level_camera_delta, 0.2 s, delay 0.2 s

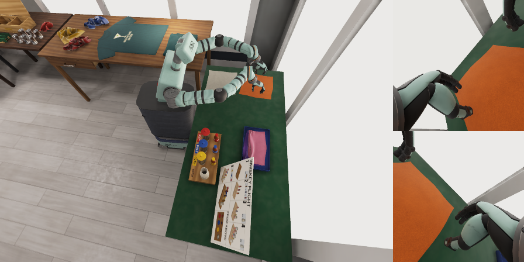R 394 1053 918, 2 100 -1, 96 -2 -27, 43, tips 12 12 104, 18 68 106, 3 67 106. L 447 1054 1104, 2 100 -1, -96 2 27, 44, tips 12 -11 105, 18 -68 105, 3 -68 106. Base. Camera 1129, -5 87 49, 100 6 0

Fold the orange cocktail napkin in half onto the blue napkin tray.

R508515527501500501501t500500500i500500500m500499500 L509515527501500502501t500500500i500500500m500500500 B500500500
